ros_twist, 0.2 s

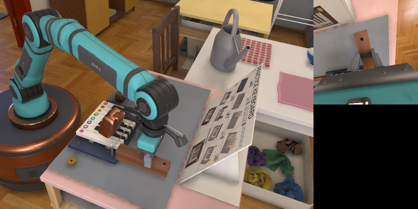R 944 -259 105, 0 0 -100, 13 -99 0, 33. Camera 1153 -713 731, -32 70 -64, 88 47 8

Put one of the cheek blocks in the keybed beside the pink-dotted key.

twist: {linear: {x: -0.240, y: -0.005, z: 0.131}, angular: {x: 0.00, y: 0.00, z: 0.00}}
gripper: {position: 0.024}
